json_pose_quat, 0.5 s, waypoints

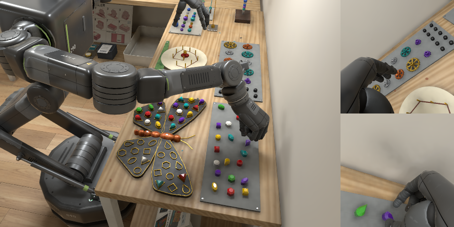R 703 -166 825, 0 0 -100, 94 -35 0, 11, tips 15 28 125, 15 65 125, 6 44 74, -10 40 66, -21 39 60. L 449 231 961, 0 0 -100, -100 0 0, 96, tips 15 12 123, 21 -106 124, 4 -106 125, -13 -107 122, -28 -104 102. Base. Camera 583 -776 1467, -15 71 -69, 98 20 0
{"right": {"position": [0.703, -0.166, 0.825], "rotation": [0.001, -0.822, -0.569, 0.000], "gripper": 0.011, "thumb": [0.015, 0.028, 0.125], "index": [0.015, 0.065, 0.125], "middle": [0.006, 0.044, 0.074], "ring": [-0.010, 0.040, 0.066], "little": [-0.021, 0.039, 0.060]}, "left": {"position": [0.449, 0.231, 0.961], "rotation": [0.001, 0.707, -0.707, 0.000], "gripper": 0.096, "thumb": [0.015, 0.012, 0.123], "index": [0.021, -0.106, 0.124], "middle": [0.004, -0.106, 0.125], "ring": [-0.013, -0.107, 0.122], "little": [-0.028, -0.104, 0.102]}, "base": [0.000, 0.000, 0.000]}

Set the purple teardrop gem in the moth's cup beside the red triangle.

{"right": {"position": [0.703, -0.167, 0.802], "thumb": [0.015, 0.029, 0.125], "index": [0.016, 0.065, 0.125], "middle": [0.006, 0.043, 0.074], "ring": [-0.010, 0.040, 0.067]}}
